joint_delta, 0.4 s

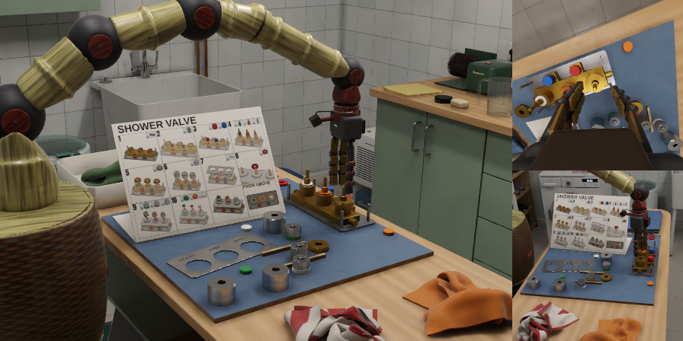R joints 2 52 15 51 0 62 9, 823 -33 129, 0 -1 -100, -18 -98 1, 59. Torso joints 329. Base. Camera -146 -1507 755, 42 85 -32, 90 -44 1

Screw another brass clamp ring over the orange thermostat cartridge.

R539374545618501462009510 B500500500
